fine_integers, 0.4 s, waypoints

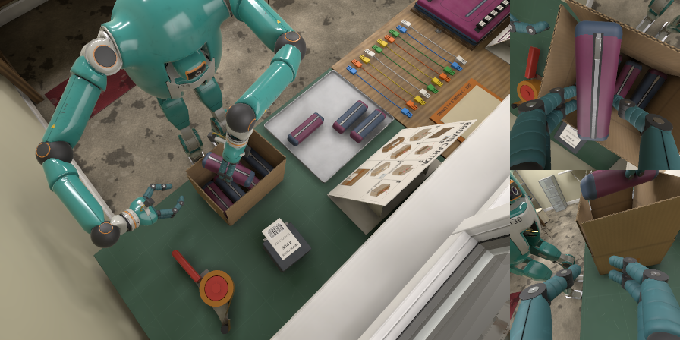R 499 -271 153, -21 84 -50, 97 14 -19, 40, tips 0 -29 145, 12 28 147, -12 28 146. L 554 -78 217, 5 -24 -97, -53 82 -23, 46, tips 0 32 145, 12 -32 146, -12 -31 146. Base. Camera 908 -199 1096, -33 19 -93, 54 84 -2
49915,-27115,15335,-15032,-15525,-6564,3989,0,-2907,14525,1151,2818,14670,-1152,2767,14638,55360,-7820,21718,8634,-29724,3910,4598,0,3156,14498,1151,-3156,14615,-1151,-3147,14637,0,0,0

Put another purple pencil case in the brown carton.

49959,-27099,15422,-15034,-15531,-6582,4027,0,-2937,14531,1151,2796,14612,-1151,2832,14644,56441,-11925,11419,3342,-30780,7106,3131,0,793,13790,1152,-1209,14115,-1151,-1196,14138,3,-4,-5
